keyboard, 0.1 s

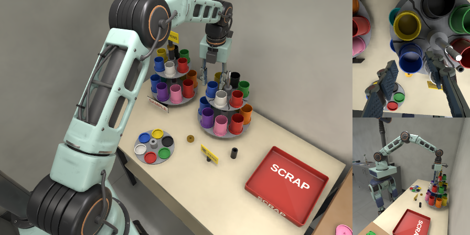R 102 666 701, 0 100 -1, 92 0 -39, 53. Base. Camera 905, -5 78 62, 100 6 0

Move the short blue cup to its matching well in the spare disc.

> f3 x15
